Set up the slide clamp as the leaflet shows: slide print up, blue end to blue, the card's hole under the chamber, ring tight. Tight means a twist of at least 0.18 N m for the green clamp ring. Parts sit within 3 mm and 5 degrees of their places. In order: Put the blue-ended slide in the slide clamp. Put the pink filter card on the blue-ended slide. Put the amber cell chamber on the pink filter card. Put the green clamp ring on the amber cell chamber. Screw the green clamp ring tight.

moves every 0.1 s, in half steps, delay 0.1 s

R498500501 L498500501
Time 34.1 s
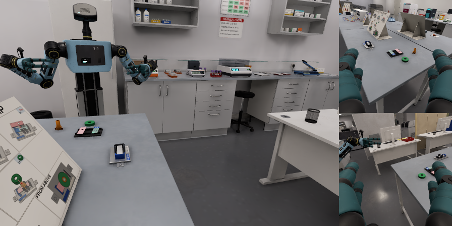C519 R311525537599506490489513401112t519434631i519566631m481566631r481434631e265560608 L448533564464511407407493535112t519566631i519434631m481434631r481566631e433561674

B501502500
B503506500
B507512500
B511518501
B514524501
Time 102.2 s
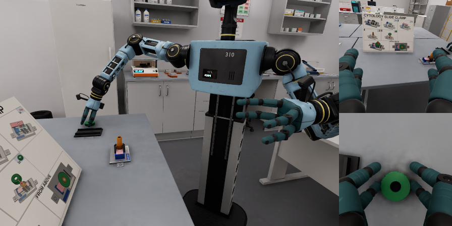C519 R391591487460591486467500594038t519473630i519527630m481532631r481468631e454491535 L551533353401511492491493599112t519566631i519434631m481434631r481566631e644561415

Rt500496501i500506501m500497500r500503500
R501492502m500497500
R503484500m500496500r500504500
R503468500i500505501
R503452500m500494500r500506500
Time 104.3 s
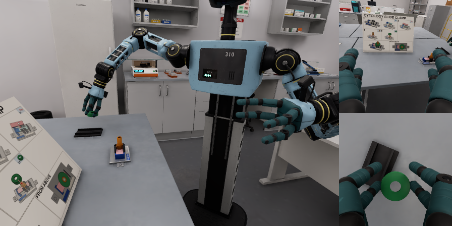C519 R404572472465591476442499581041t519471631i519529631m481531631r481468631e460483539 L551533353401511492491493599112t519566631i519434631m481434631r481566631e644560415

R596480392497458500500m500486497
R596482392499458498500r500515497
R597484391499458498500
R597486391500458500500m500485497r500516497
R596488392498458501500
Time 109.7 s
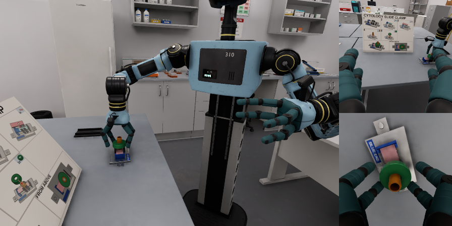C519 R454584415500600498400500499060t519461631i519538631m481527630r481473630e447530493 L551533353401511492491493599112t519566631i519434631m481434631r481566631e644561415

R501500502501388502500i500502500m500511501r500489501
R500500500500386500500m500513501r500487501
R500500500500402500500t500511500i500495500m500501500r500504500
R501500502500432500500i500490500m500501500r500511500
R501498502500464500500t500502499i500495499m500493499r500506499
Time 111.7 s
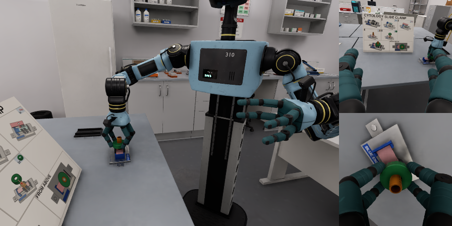C519 R454585415500600500402500520032t519477630i519525630m481527630r481475631e447531492 L551533353401511492491493599112t519566631i519434631m481434631r481566631e644561415

R501500504499654498500
R501498504500654500500e512524498
R503498503500652500500
R503498503500652500500
R503498503500652500500
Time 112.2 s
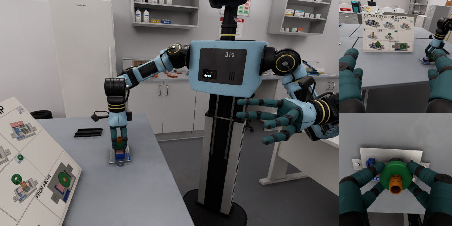C519 R454585415500600500468500595032t519477630i519525630m481527630r481475631e449535492 L551533353401511492491493599112t519566631i519434631m481434631r481566631e644561415

R503498503500654500500
R503498503500654500500
R504498502500654500500
R504498502500652500500
R504498502500652500500e522532492
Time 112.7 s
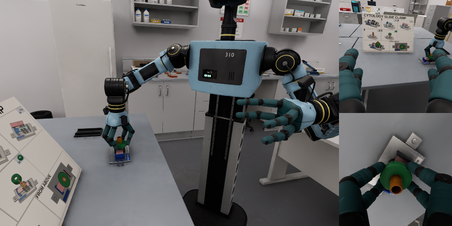C519 R453585415500600500566500575032t519477630i519525630m481527630r481475631e451539492 L551533353401511492491493599112t519566631i519434631m481434631r481566631e644561415

R503498500500652500500e516524495
R503498500500652500500e512516496
R503498500498654501500e503504497
R503498500498654501500e503502497
R503498500500646500500t500507498i500488497m500493498r500511497
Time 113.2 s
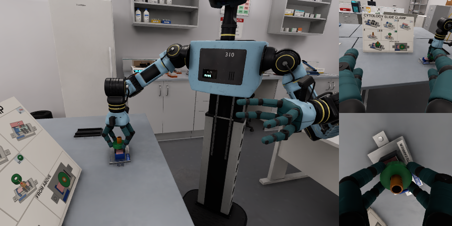C519 R454585416500600500596500470032t519477630i519525630m481527630r481475631e454543491 L551533353401511492491493599112t519566631i519434631m481434631r481566631e644561415

R502498499499604498500t500502499i500496499m500498499r500504499
R502498499500554500500t500499500i500501500m500501500r500499500
R500498500500506500500t500497500i500503500m500503500r500497500
R501498502500474500500t500496500i500505500m500505500r500496500
R501498502500432500500t500490500i500510500m500510500r500491500
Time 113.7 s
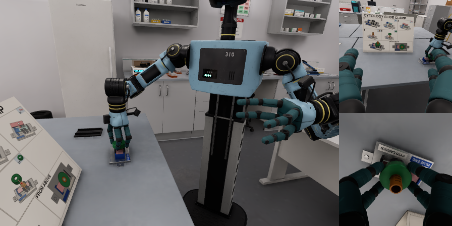C519 R454585415500600500559500419036t519474631i519527630m481528630r481473631e455544490 L551533353401511492491493599112t519566631i519434631m481434631r481566631e644560415

R501498502500396500500t499489500i500508500m500506500r500492500
R501500502500370500500t499493501i500505501m500503501r500495501
R501500502500358500500t500498501
R500500503500354500500t500501500
R500498503500352500500
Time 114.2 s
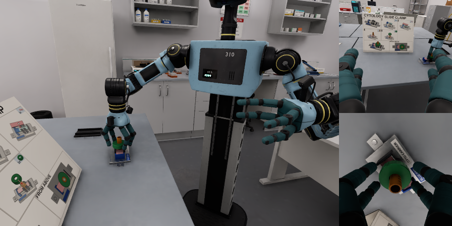C519 R454585415500600500593500462055t518464631i519535631m481535631r481465631e452540491 L551533353401511492491493599112t519566631i519434631m481434631r481566631e644560415

R500498503500352500500
R501498502500352500500r500500499
R501498502500352500500
R501498502500352500500
R501498502500352500500
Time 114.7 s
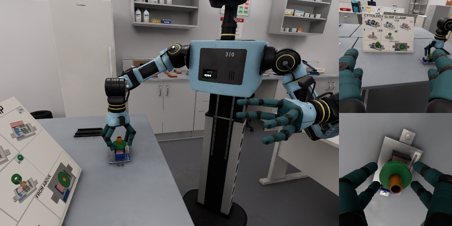C519 R454585415500600500575500566054t518465631i519535631m481535631r481465631e449535492 L551533353401511492491493599112t519566631i519434631m481434631r481566631e644560415

R501500502500352500500
R501500502500352500500
R501500502500354500500
R500498503500354500500
R500498503500352500500
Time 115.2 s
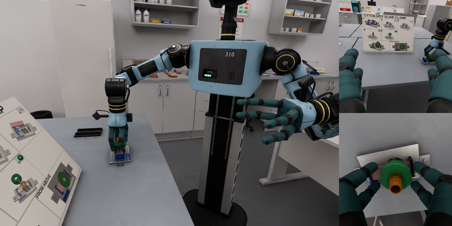C519 R454585415500600500483500599054t518465631i519535631m481535631r481465631e448532491 L551533353401511492491493599112t519566631i519434631m481434631r481566631e644560415

R501498502500352500500
R501498502500352500500
R501498502500352500500
R501498502500352500500
R501500502500352500500
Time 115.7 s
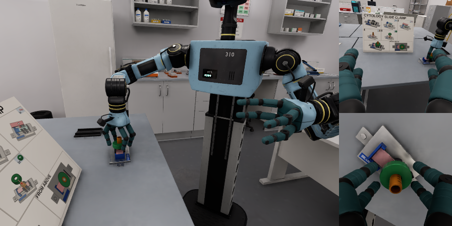C519 R454585415500600500408500539054t518465631i519535631m481535631r481465631e446529491 L551533353401511492491493599112t519566631i519434631m481434631r481566631e644560415

R501500502500352500500
R501500502500352500500
R501498502500360500500t500506500i500494500m500494500r500506500
R500498503500396500500t500504500i500498500m500498500r500502500
R501498502500436500500t500505500i500493499m500493499r500507500
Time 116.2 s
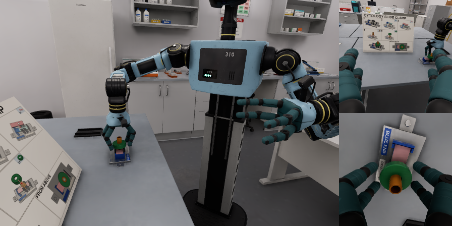C519 R454585415500600500413500451054t518465631i519535631m481535631r481465631e446526492 L551533353401511492491493599112t519566631i519434631m481434631r481566631e644560415

Rt500504500i500495500m500495500r500504500
Rt500505500i500495500m500495500r500505500
Rt500505500i500495500m500496500r500505500
Rt500505500i500495500m500500501r500505500
Rt500501500i500499500m500499500r500502500
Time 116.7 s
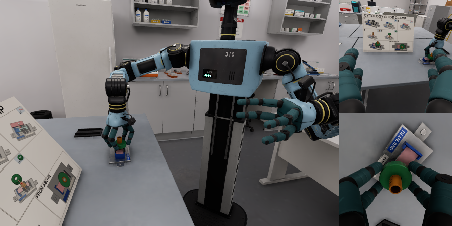C519 R454585415500600500437500422037t518474631i519527631m481528631r481473631e445526491 L551533353401511492491493599112t519566631i519434631m481434631r481566631e644560415

Rt500503499i500493498m500492498r500506498
R500500503500524500500t500507498i500488497m500486496r500511497
R500500503500568500500
R501498502500612500500m500488497
R501498502500638500500i500489497m500488497r500511497
R501498502499650498500t500508498i500487497m500486497r500513497
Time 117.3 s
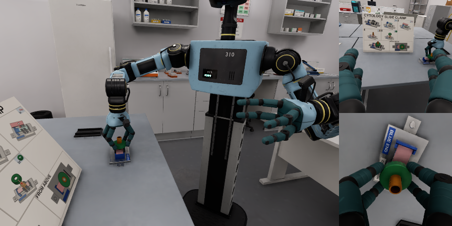C519 R454585415500600500413500450033t519475631i519525631m481526631r481474631e446526491 L551533353401511492491493599112t519566631i519434631m481434631r481566631e644560415

R501498502497652500500t500509498i500486496m500484496r500515496
R501498502498654501500i500485496
R503498503500652500500r500515496
R503498503500652500500
R503498503500652500500e508522501
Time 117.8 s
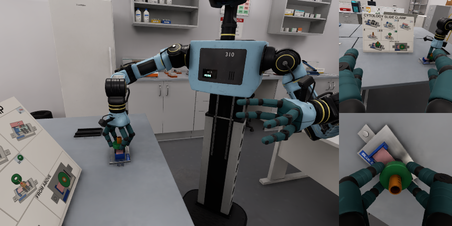C519 R454585415500600500413500549033t519476631i519525631m481526631r481475631e446529492 L551533353401511492491493599112t519566631i519434631m481434631r481566631e644560415

R503498503500654500500
R503498503498654501500
R503498503498654501500
R501498502498652501500
R503498500500652500500
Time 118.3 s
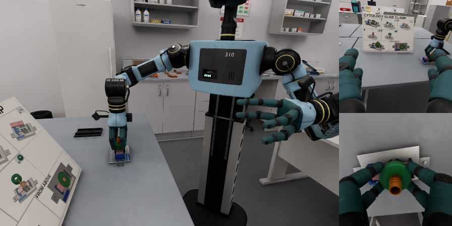C519 R454585415500600500489500599033t519475631i519524631m481525631r481475631e448532492 L551533353401511492491493599112t519566631i519434631m481434631r481566631e644561415

R503498500499652498500
R503498500499654498500
R503498500500654500500
R503498500500654500500
R503498500500652500500
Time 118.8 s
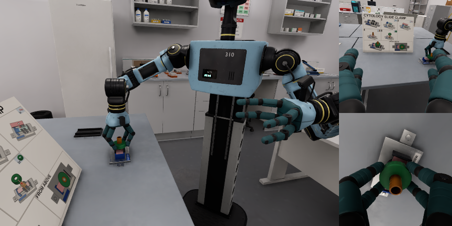C519 R454585416500600500586500551033t519475631i519524631m481525631r481475631e450536492 L551533353401511492491493599112t519566631i519434631m481434631r481566631e644561415

R501498502498652501500
R501498502500652500500
R500498500500654500500
R500498500500654500500
R500498500500628500500t500505499i500493498m500492498r500508498e521528494
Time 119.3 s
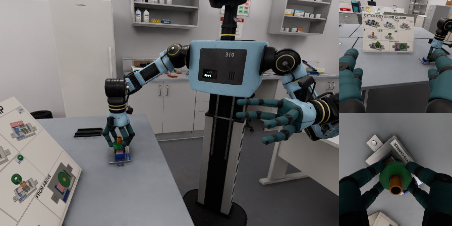C519 R454585415500600500587500451033t519475631i519524631m481525631r481475631e452540491 L551533353401511492491493599112t519566631i519434631m481434631r481566631e644561415

Rt499500500i500500499m500501500r500499500
R500498500498528501500t500498500i500502500m500502500r500498500
R501498502498490501500t500496500i500504500m500504500r500496500
R501498502498454501500t500491500i500510500m500509500r500492500
R501498502500414500500t500490500i500511500r500491500
